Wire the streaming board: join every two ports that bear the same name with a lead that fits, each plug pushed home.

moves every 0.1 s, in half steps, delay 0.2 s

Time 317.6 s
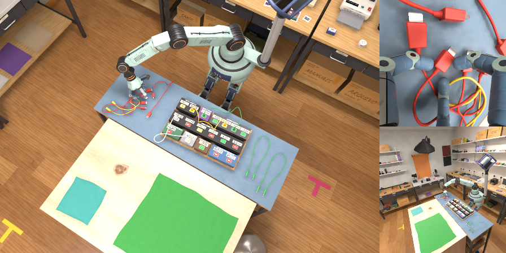C567 R433902469532589467470476408031t500477632i521512633m480513633e489810508

Rm497498500
Rt500496501
R498504501499498498500t500496502
R495506507495486494500
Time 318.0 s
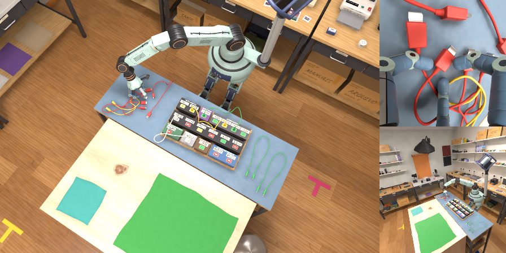C567 R433902469532589467469476408032t500476632i521512633m480512632e488811508

R493506511493474488500
R490508513490470485500m498500501
R493508513489470486500
R497510510493480491500
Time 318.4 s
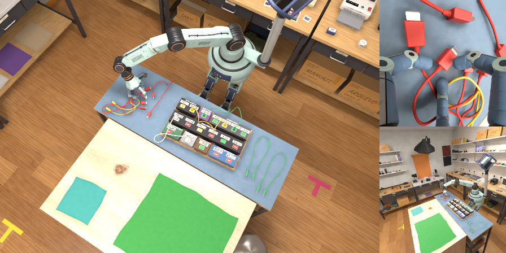C567 R432902470541586469480475405032t500475633i521512633m480511632e486817509

Rt500498502m496500502
hold
hold
Rm496500502
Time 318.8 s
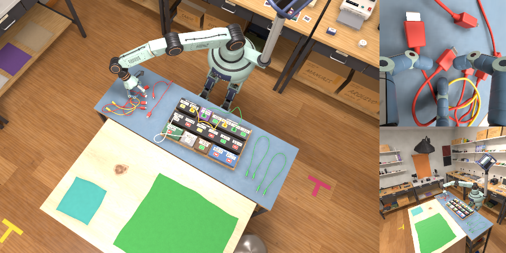C567 R431901471548583470489472405032t500476633i521512633m480512632e482828510

R500510500
hold
hold
R501520502498488497500
R503526500499478496500t500504501i496498500m502498501
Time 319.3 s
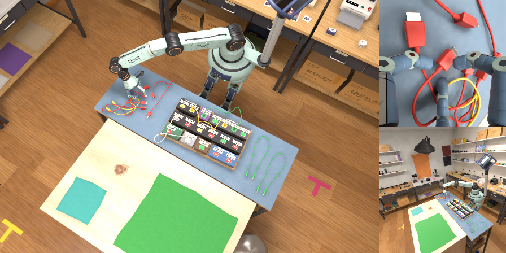C567 R431901471548582470489472405032t500476633i521512633m479512632e482829510

R503528500499482496500t500504500m504498500
Rt500504500i495497500
Rt500503501i496497500m503497500
Ri496497500m503496500
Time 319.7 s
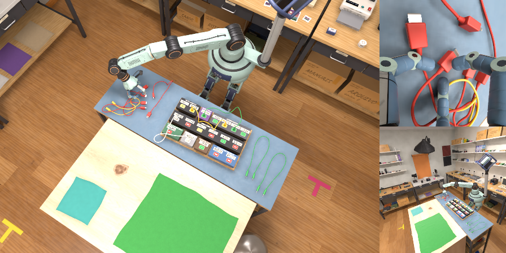C567 R431902472551583475498472404027t500480632i519511633m481512632e481836509

Rt500503501i495497500
Rt500503501i495498500m503495500
Rt500504501i495498500
Rt500504501i500500499m503495500
